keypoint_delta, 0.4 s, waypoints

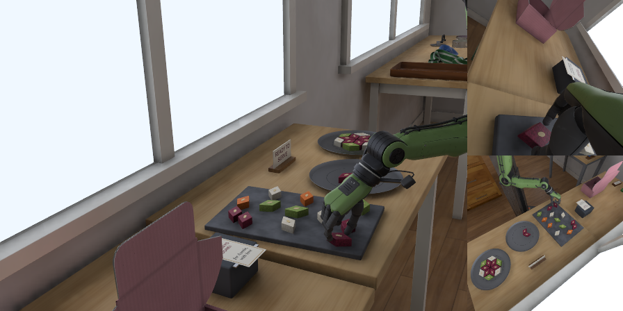R 215 582 1045, -10 97 20, -88 0 -47, 21, tips 15 22 124, 15 72 125, 7 43 74, -10 40 66. Base. Camera 622, -2 34 94, 100 5 0

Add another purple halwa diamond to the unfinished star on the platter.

R500505500494500496507500503t500504500i500495500m500500500r500500499 B500500500
